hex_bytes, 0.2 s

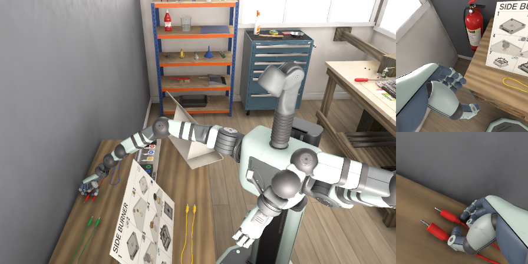R -516 981 949, -6 89 -45, -99 -1 11, 10, tips 14 24 90, 15 55 91, 6 37 63, -9 34 55. L 119 670 523, -18 87 46, 53 -31 79, 44, tips 12 -11 104, 17 -67 105, 3 -68 105, -11 -68 102. Base. Camera 1839, 0 55 84, 100 1 0

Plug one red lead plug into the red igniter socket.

800800800800800800E07800800800800800800800800800800800800800800800800800800742800800800800800800800800800800800800800800800
